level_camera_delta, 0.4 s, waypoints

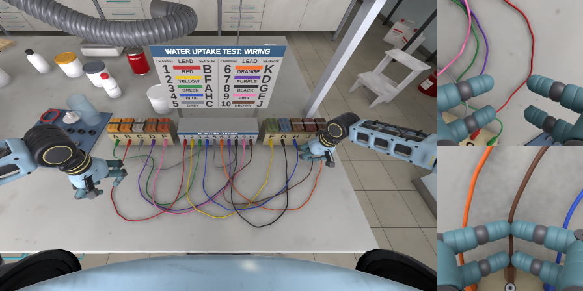R 373 620 357, 0 100 9, -100 0 0, 0, tips 19 -6 109, 19 8 109, -19 9 109, -19 -8 109. L -337 512 195, 0 100 0, -82 0 -57, 28, tips 19 22 109, 19 -22 109, -19 -22 109, -19 22 109. Base. Head 0 56. Camera 643, 0 83 56, 100 0 0

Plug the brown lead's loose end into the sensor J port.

R500500512500499500500t500504497i500496498m500495496r500504497 L500500500t500500500i500500500m500500500r500500500 B500500500
